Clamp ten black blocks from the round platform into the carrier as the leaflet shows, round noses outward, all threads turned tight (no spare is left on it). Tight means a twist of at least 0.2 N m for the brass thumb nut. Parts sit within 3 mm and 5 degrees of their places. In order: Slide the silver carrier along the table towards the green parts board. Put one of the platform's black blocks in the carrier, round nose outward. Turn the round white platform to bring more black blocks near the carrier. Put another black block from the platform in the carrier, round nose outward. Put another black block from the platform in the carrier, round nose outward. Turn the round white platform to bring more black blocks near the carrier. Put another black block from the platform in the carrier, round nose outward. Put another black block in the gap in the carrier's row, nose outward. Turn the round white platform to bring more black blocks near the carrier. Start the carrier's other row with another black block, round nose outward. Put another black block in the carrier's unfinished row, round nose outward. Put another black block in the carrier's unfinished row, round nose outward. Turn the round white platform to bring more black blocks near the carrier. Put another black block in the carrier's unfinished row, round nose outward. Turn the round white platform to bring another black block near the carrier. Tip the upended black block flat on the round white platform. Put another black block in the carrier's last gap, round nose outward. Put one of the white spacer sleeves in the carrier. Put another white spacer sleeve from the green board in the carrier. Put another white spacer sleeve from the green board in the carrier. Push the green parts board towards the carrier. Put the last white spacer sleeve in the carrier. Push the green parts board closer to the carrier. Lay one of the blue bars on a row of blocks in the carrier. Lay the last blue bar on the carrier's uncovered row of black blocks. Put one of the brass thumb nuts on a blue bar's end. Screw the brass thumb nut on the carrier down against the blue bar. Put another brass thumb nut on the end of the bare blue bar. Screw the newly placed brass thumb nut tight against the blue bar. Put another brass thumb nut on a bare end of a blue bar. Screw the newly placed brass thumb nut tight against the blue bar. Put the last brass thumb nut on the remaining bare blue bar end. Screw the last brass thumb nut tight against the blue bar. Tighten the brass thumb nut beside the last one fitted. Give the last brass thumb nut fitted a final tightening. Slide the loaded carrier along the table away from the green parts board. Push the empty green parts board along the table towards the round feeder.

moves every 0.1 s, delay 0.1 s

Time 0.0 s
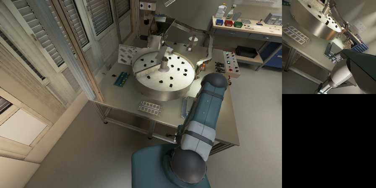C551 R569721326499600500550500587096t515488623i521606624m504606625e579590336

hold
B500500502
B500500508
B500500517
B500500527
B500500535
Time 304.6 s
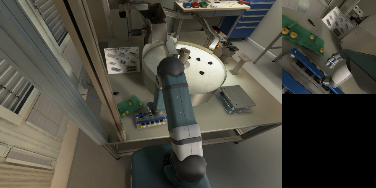C551 R518709373502600504480496598046t516516625i525577625m507577625e527570338

R471504541498497501500m500502501
R469509544498497501500
R469512542498497501500
R474511533499498501500
R482507523
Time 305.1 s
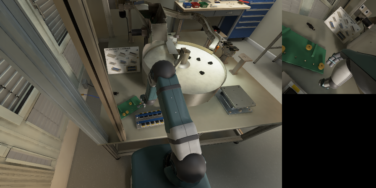C551 R503713394501600500475500597053t515513624i524581625m507581626e521576339

R491503512
R496501504500500500500
hold
hold
R500508499t500506500i500495500m500495500
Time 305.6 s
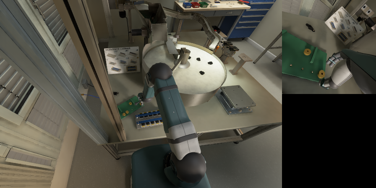C551 R499715398500600500475500597053t515513624i524581625m507581626e519580340

R500516498
R500519499i500495500m500494500
R500515500t500501500i499500500m500499500
R500508499t500507499i499497500m500496499
R500503499t500502500m500498500
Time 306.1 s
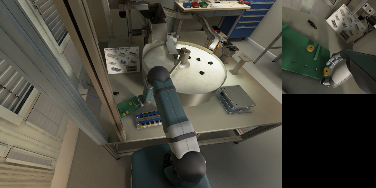C551 R499722398500600500475500597042t515518624i524576625m507575626e518586343

Rt500508499i500495500m500495499
Rt500498500i500499500m500500501
Rt500504500i500495500m500495500
Rt500509500i500489500m500488500
hold
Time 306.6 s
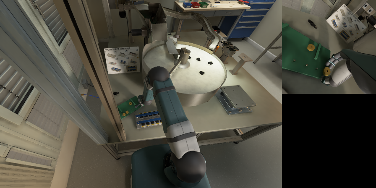C551 R499722398500600500475500597032t515524624i523571625m507570626e518586343

Rt500510500i500490500m500494500
Rt500497500i500497500m500500499
R500500500t500503498i500499499m500497498
Rt500508497i499498498m499494497
Rt501509498m500495499
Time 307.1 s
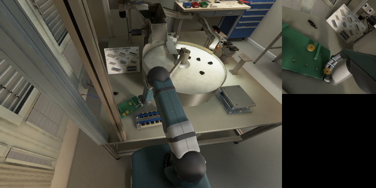C551 R499722398500600500475500597020t515528624i524562625m507563625e518586343

hold
Rm500496499
R500498500
R500491500t500507498
R500483500
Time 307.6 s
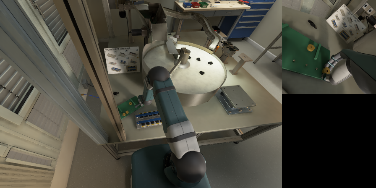C551 R499721398500600500475500597019t516529624i523563625m506563626e518586343

R500479500
R500481500
R500489500500500500500
hold
R500499500
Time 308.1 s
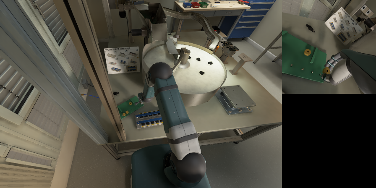C551 R499713398500600500475500597019t516529624i523563625m506563626e519579340

hold
R501499499
R508497493501501500500
R517494485502502501500
R527491475504504501500
R534489469505506501500
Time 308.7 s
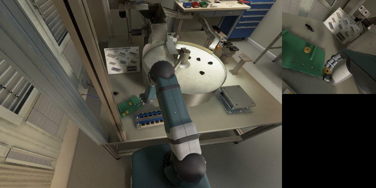C551 R504711394499600502477498597019t516529624i523563625m506563626e520576339

R534490468505506501500
R530493472504505501500t499508498i500496500m500494498
R521501481502504500500t499510497i500496499
R512509490501502500500m500493497
R506509496
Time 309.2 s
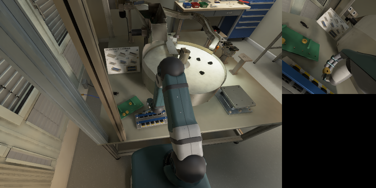C551 R518709380498600510486490598018t515530624i524562625m507563626e528571338

hold
hold
hold
hold
R501502500
R502504500500501500500
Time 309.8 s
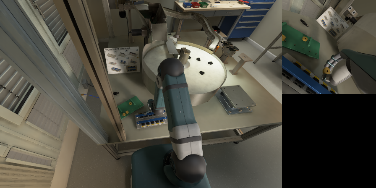C551 R519710379499600510486490599018t515529624i524562625m507563625e528573339

R502505500
R501505501
R500506500
R500506500
R499504499
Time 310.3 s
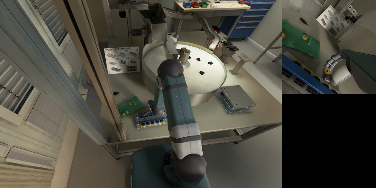C551 R519713380499600510487490599018t515529624i524562625m507563625e529576340

R498502498
R498501497500499500500
R498500497
R498500497
R498500497
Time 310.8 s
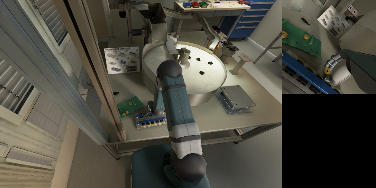C551 R519714379499600510486490599018t515529624i524562625m507563625e528577341

R498500497500499500500t501511497
R498500497
hold
hold
hold
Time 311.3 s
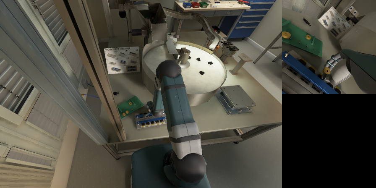C551 R518715377499600510485490598018t515530624i524562625m507563625e527577341

R501488499
R505478499500501500500
R517477498499503499500
R529482498497506498500
R541485498496508498500
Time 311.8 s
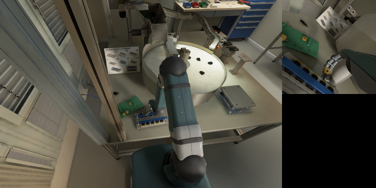C551 R522707377500600509488491599018t515530624i524562625m507563625e530570338

R550487497496510498500
R551489497496510498500
R546492498496509498500
R532501498496506498500
R520509499498503499500
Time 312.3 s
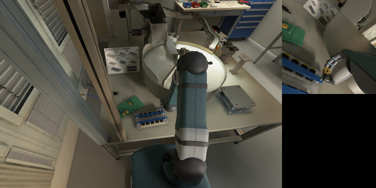C551 R545701375504600502504498600018t515530624i524562625m507563625e544562332

R510508499
hold
R501500499500500500500
hold
hold
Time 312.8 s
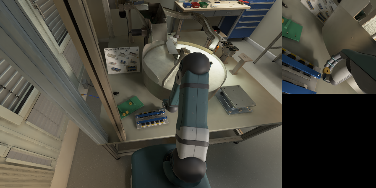C551 R549704374504600500506500600018t515530624i524562625m507563625e547564334

R501502500
R500505500
R500506500
R500506500
R500505500
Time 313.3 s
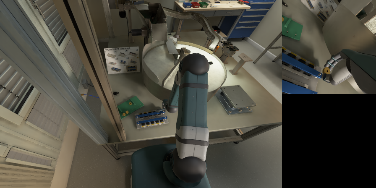C551 R549706374505600500506500600018t515530624i524562625m507563625e547566334

R500505500
R500506500
R500506500
R500505500
R500505500
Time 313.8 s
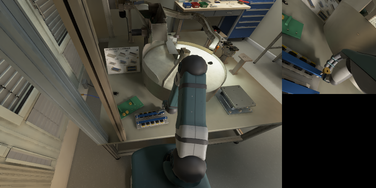C551 R549709374504600500506500600018t515530624i524562625m507563625e547568336

R500506500
R500506500
R500506500
R500506500
R500505500
